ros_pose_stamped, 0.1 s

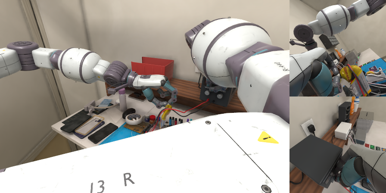R 924 -378 281, 43 30 -85, 14 -95 -27, 0, tips 20 49 153, 30 64 154, 6 63 154. L 726 -269 249, 19 -59 -78, -23 75 -62, 0, tips 24 -45 133, 27 -68 135, 9 -55 79. Camera 241 -473 560, 74 49 -47, 54 -84 -2
right_pose: {position: {x: 0.9240, y: -0.3784, z: 0.2809}, orientation: {x: -0.962, y: -0.036, z: -0.228, w: 0.148}}
right_gripper: {position: 0.0000}
right_thumb: {thumb_x: 0.0203, thumb_y: 0.0486, thumb_z: 0.1526}
right_index: {index_x: 0.0303, index_y: 0.0638, index_z: 0.1541}
right_middle: {middle_x: 0.0056, middle_y: 0.0627, middle_z: 0.1538}
left_pose: {position: {x: 0.7256, y: -0.2694, z: 0.2488}, orientation: {x: -0.139, y: 0.934, z: -0.325, w: 0.053}}
left_gripper: {position: 0.0000}
left_thumb: {thumb_x: 0.0235, thumb_y: -0.0448, thumb_z: 0.1331}
left_index: {index_x: 0.0273, index_y: -0.0685, index_z: 0.1353}
left_middle: {middle_x: 0.0088, middle_y: -0.0550, middle_z: 0.0789}

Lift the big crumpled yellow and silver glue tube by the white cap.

right_pose: {position: {x: 0.9208, y: -0.3838, z: 0.2799}, orientation: {x: -0.962, y: -0.036, z: -0.228, w: 0.148}}
right_thumb: {thumb_x: 0.0207, thumb_y: 0.0507, thumb_z: 0.1520}
right_index: {index_x: 0.0307, index_y: 0.0635, index_z: 0.1543}
right_middle: {middle_x: 0.0056, middle_y: 0.0631, middle_z: 0.1537}
left_pose: {position: {x: 0.7254, y: -0.2695, z: 0.2490}, orientation: {x: -0.140, y: 0.934, z: -0.325, w: 0.052}}
left_gripper: {position: 0.0003}
left_thumb: {thumb_x: 0.0251, thumb_y: -0.0542, thumb_z: 0.1286}
left_index: {index_x: 0.0291, index_y: -0.0593, index_z: 0.1299}
left_middle: {middle_x: 0.0089, middle_y: -0.0550, middle_z: 0.0788}
